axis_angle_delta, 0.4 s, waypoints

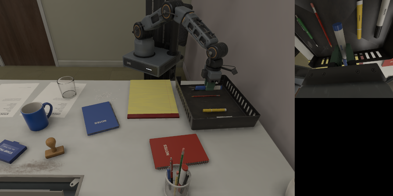R 270 546 117, 1 -1 -100, 79 61 0, 15. Camera 1138 759 629, -68 -46 -57, -56 83 0

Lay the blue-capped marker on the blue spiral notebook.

position: 11.3 -11.1 0.0; rotation: 0.00 -0.01 -1.00 18.3; gripper: 0.1
